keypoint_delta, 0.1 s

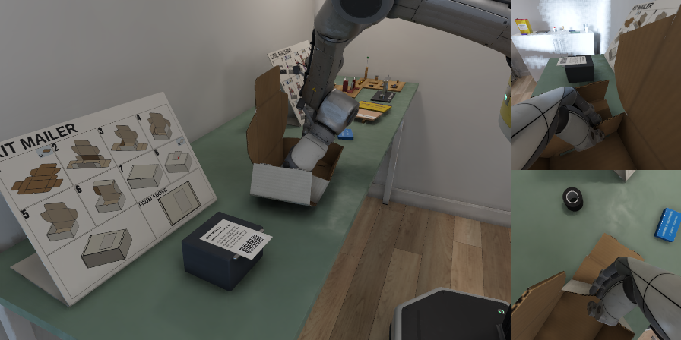R 152 417 1073, -36 56 -74, 20 82 53, 13, tips 17 38 132, 24 67 134, 7 69 134, -11 73 132. L 58 453 842, -43 85 31, 39 -13 91, 0, tips 17 -41 134, 25 -56 136, 7 -56 135, -12 -53 131. Base. Camera 1282, 0 45 89, 100 0 0

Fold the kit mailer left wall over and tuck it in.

R488501470498488492503511507t498489502i500505501m500504501 L499501500503500504499501496t501487496i499506497m500503499r500503499 B500500500
